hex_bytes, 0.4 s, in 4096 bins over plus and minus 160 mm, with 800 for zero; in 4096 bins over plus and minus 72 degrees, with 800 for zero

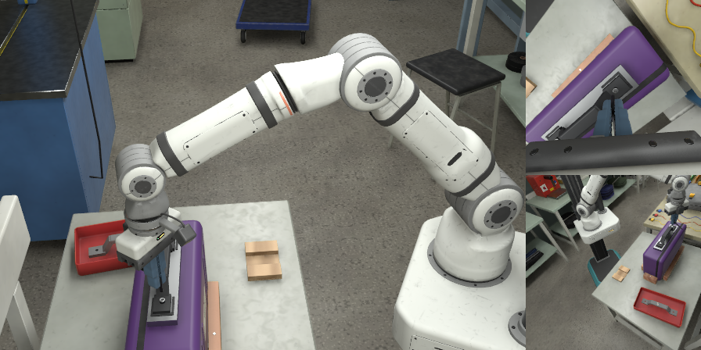R -195 786 787, 0 100 0, -55 0 -83, 4. Base. Camera 1793, -1 59 81, 100 2 0

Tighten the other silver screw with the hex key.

65D5E57087FF8063E9FFC800800800
